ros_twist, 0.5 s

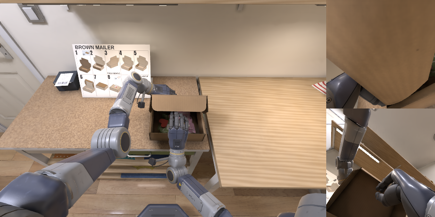R 488 -44 958, 100 -1 4, -4 0 100, 4, tips 15 36 124, 21 53 126, 4 55 124, -12 54 122, -28 54 109. L 652 -13 860, 25 -16 -96, -2 98 -17, 75, tips 15 -1 125, 21 -91 125, 4 -92 125, -13 -92 122, -28 -94 108. Base. Head 0 51. Camera 109 0 1480, 63 0 -78, 0 -100 0

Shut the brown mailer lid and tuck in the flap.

right_twist: {linear: {x: -0.082, y: -0.003, z: 0.064}, angular: {x: 0.02, y: 0.92, z: -0.01}}
right_gripper: {position: 0.032}
right_thumb: {thumb_x: 0.000, thumb_y: -0.025, thumb_z: 0.000}
right_index: {index_x: 0.000, index_y: 0.033, index_z: -0.002}
right_middle: {middle_x: 0.001, middle_y: 0.031, middle_z: 0.003}
right_ring: {ring_x: 0.001, ring_y: 0.036, ring_z: 0.000}
right_little: {little_x: 0.000, little_y: 0.038, little_z: 0.001}
left_twist: {linear: {x: -0.001, y: -0.001, z: 0.001}, angular: {x: 0.00, y: 0.00, z: 0.00}}
left_gripper: {position: 0.074}
left_thumb: {thumb_x: 0.000, thumb_y: -0.001, thumb_z: -0.003}
left_index: {index_x: 0.000, index_y: 0.000, index_z: 0.000}
left_middle: {middle_x: 0.000, middle_y: 0.000, middle_z: 0.000}
left_ring: {ring_x: 0.000, ring_y: 0.000, ring_z: 0.000}
left_little: {little_x: 0.000, little_y: 0.000, little_z: 0.000}
cmd_vel: {linear: {x: 0.000, y: 0.000}, angular: {z: 0.000}}
head: {pan: 0.00, tilt: 0.00}
